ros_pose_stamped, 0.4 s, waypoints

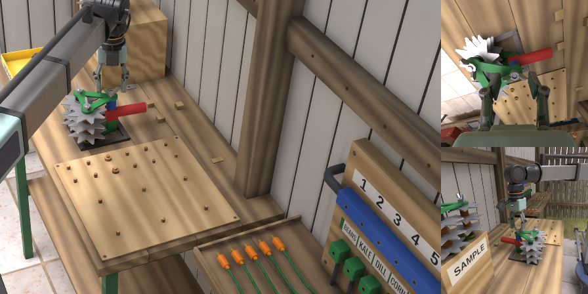R 629 -572 108, 0 0 -100, -30 -95 0, 51. Base. Camera -866 -1 1184, 67 -41 -62, -46 -88 10
pose: {position: {x: 0.6286, y: -0.5720, z: 0.1079}, orientation: {x: 0.988, y: -0.154, z: 0.000, w: 0.000}}
gripper: {position: 0.0509}
base: {forward: 0.0000, left: 0.0000, turn_left: 0.000}

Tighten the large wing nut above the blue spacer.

pose: {position: {x: 0.6284, y: -0.5721, z: 0.1091}, orientation: {x: 0.992, y: 0.128, z: 0.000, w: 0.001}}
gripper: {position: 0.0136}
